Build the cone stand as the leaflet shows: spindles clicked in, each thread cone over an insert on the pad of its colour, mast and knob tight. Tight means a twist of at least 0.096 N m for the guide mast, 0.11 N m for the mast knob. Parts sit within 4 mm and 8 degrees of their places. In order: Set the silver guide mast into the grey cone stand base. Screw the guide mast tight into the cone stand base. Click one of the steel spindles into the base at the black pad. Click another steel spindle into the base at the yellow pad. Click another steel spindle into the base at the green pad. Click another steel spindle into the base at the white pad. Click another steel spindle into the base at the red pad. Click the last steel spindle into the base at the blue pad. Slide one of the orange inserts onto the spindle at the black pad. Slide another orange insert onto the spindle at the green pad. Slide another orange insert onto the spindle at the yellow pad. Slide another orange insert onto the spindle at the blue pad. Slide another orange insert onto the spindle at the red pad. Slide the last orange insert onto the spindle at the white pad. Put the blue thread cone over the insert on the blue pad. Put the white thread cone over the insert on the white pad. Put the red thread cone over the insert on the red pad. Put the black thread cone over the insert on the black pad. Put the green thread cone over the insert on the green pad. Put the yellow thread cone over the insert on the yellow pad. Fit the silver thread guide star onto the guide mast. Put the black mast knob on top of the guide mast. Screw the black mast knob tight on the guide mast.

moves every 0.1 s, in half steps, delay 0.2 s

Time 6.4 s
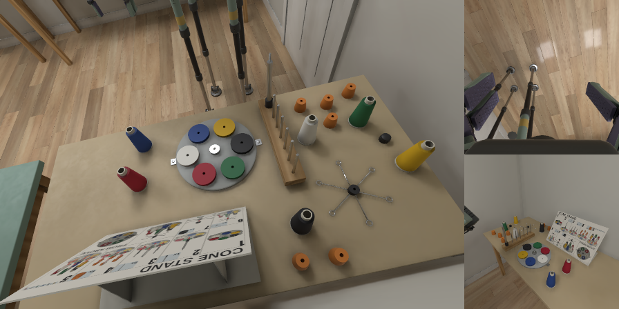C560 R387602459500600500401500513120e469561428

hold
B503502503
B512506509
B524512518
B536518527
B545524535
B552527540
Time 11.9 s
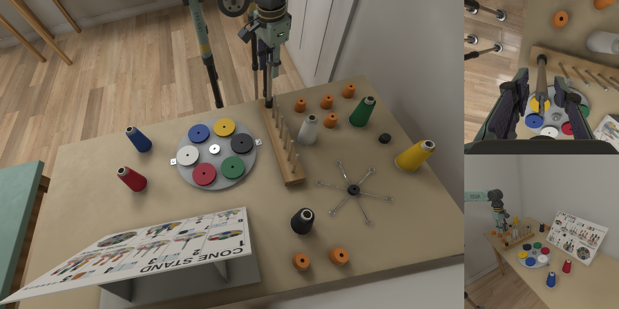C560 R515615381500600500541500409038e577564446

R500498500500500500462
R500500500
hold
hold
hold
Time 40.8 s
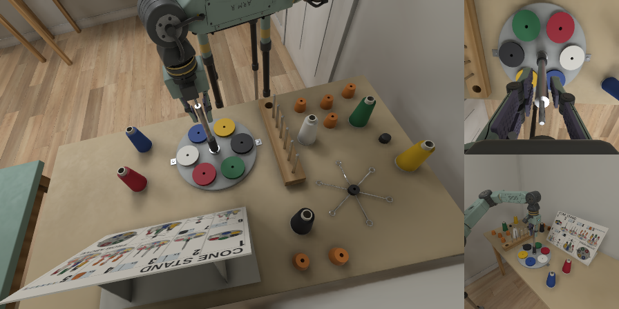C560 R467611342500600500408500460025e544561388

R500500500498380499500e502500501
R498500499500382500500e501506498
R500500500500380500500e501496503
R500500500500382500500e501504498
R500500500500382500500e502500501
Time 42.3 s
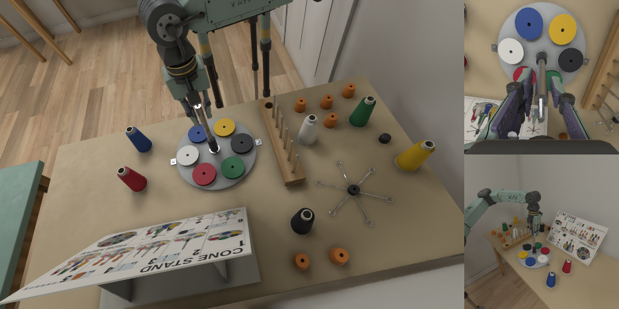C560 R466611342500600500587500550025e544561388

R500500500500380500500e499496502
R500500500500390500475e500498500
R500500500500426500500
hold
hold
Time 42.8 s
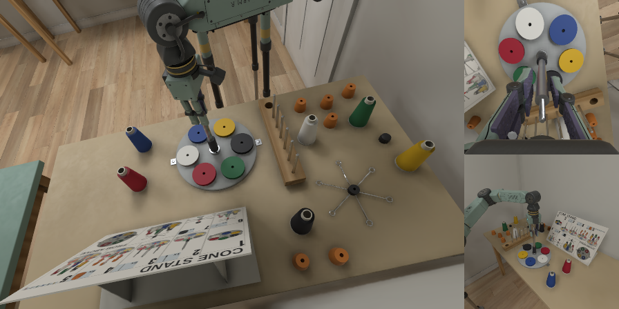C560 R466611343500600500503500600023e544560389

hold
hold
R501498498500508500500
R501498498500548500500
R499498497500592500500
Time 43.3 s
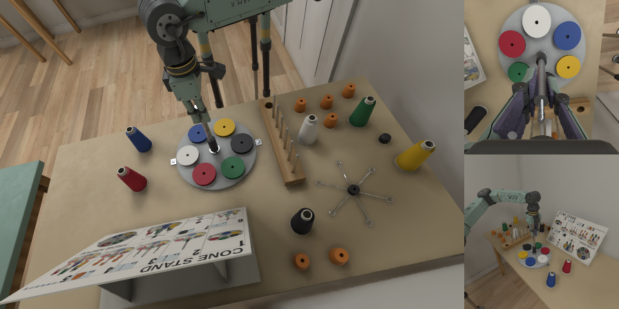C560 R466612343500600500498500600014e544560389

R499500497500614500500e501546480
R501500498500618500500
R500500500500622500500
R500500500499622502500e501506498
R500500500499622502500
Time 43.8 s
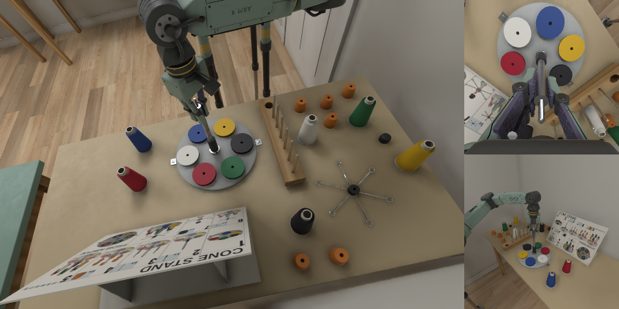C560 R467612343500600500574500567014e544570385

R500500500500618500500e500500500
R500500500500618500500e498500499
R500500500500618500500e500500500
R500500500500620500500e501494503
R500500500500618500500
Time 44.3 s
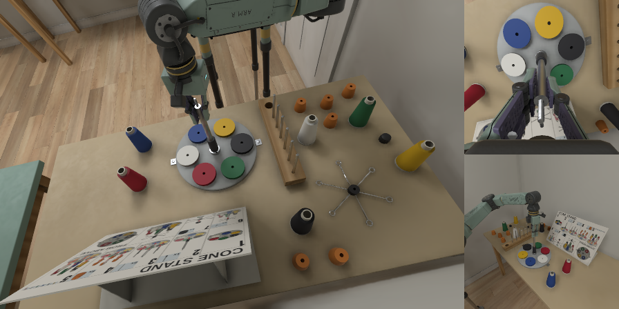C560 R466612343500600500594500465014e544570385

R500500500500618500500e499494502
R500500500500618500500
R500500500500620500500e499494502
R500500500500618500500e500500500
R502500501500618500500e499506497
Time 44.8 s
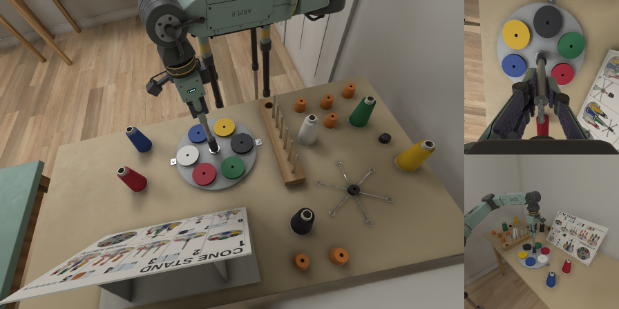C560 R466612343500600500513500401014e544570385

R500500500500620500500e500500500
R500500500501620498500
R500500500500620500500e499494502
R501500498500620500500
R503500499500620500500e501494503
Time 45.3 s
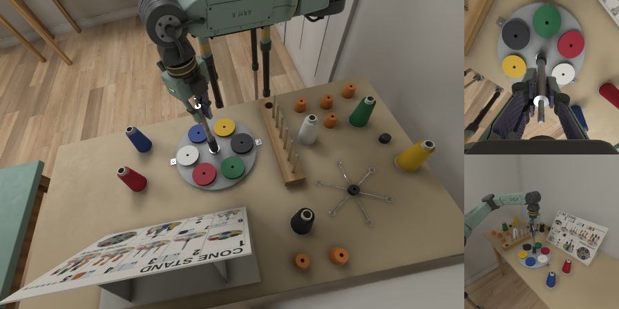C560 R466612343500600500419500441015e544570385

R501500498500618500500e501494503
R501500498500620500500
R501500498498620499500
R501500498498610499500
R501500498500572500500
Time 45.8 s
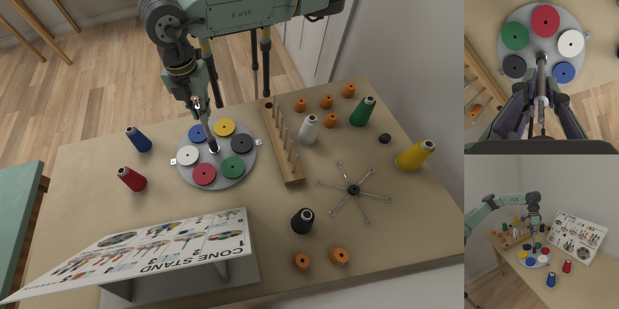C560 R466612343500600501410499544015e544573384

R501500498500528500500
hold
hold
R501500498500498500518
hold
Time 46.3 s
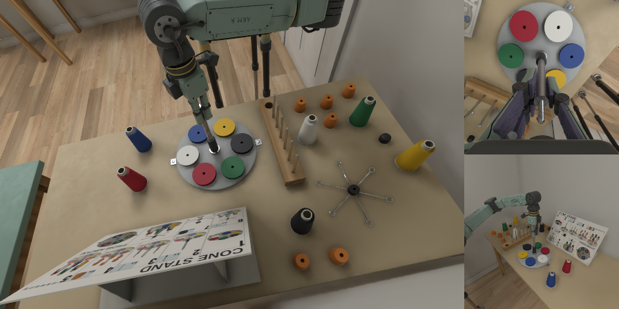C560 R466612343500600501437500578014e543575382

hold
hold
hold
hold
hold
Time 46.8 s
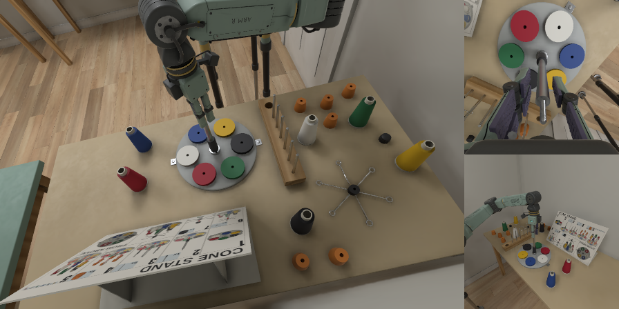C560 R466612342500600501436500577032e543575382

hold
R500486500
R500470500
R500452500
R502442501499498502500
R509430505495488504500
R522422509491476509500
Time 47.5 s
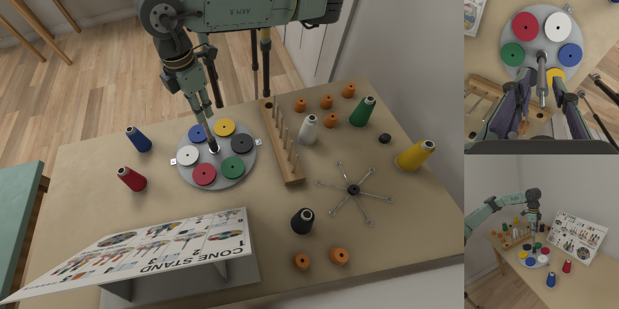C560 R466604342500600500436500577032e542571383

R545436517487464511500
R571462524485456512497
R593496524482450513500
R605526524481448510496
R604550514482450509500e585540597
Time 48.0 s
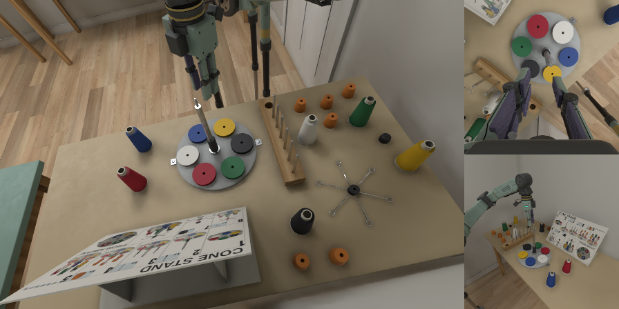C560 R478590346492599488417500555029e557567398

R600564503483452507500e572544594
R597572497484452505500e557550584
R591574494485454503500e547550579
R586576491484456501500e537548571
R577570491485460499497
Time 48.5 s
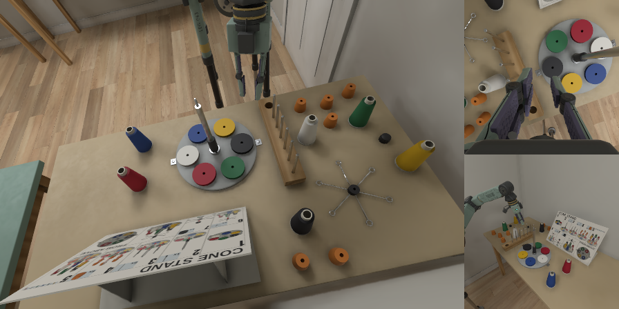C560 R505605348495595469401500513027e575580422

R557554494488470498500
R540538496492478498497
R521518500
R507506499498496499500
hold
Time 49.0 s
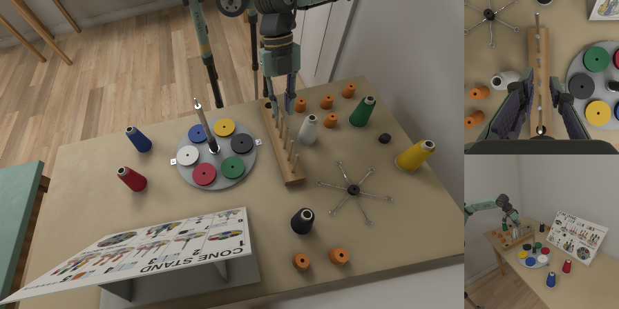C560 R521619347506591459401500484024e580587433

hold
hold
hold
R498524499
R497548496
R497560496
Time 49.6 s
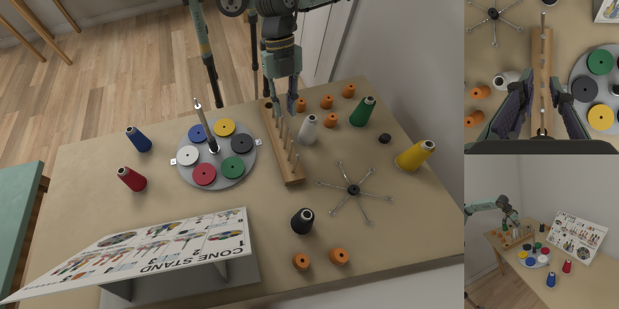C560 R521620347507591458401500484024e580588433

R498560499
R500554500
R500542500
R500522500
R499508502
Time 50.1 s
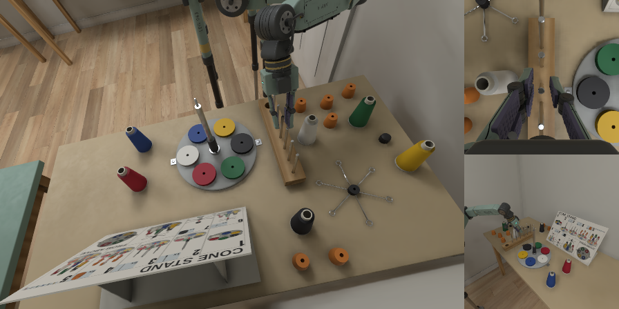C560 R521635346507591458401500484024e580595434

hold
R500500500500500500476
hold
hold
hold
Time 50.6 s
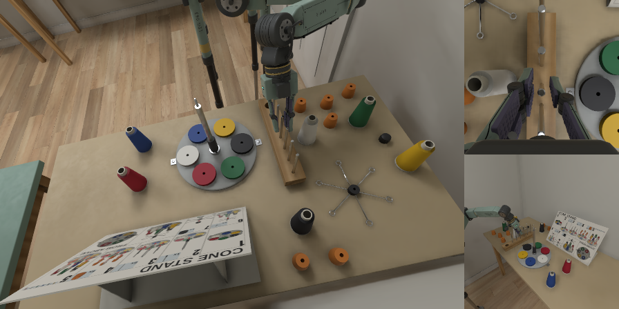C560 R520636346507591458401500484023e580596434

hold
hold
hold
hold
hold
